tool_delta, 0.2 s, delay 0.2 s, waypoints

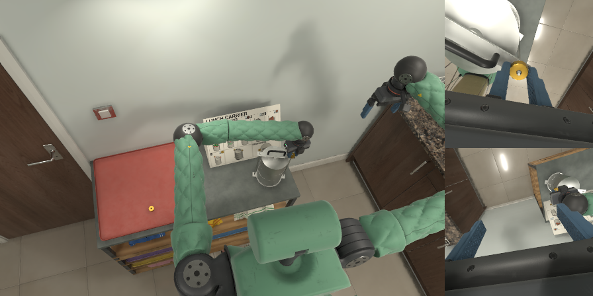R 593 917 700, 0 100 0, -97 0 -23, 110. L 384 1359 767, 0 100 0, 96 0 27, 27. Base. Camera 1611, 3 86 51, 100 -3 0

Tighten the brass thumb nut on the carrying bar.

R500500500500500500500 L500500500500500539474 B500500500
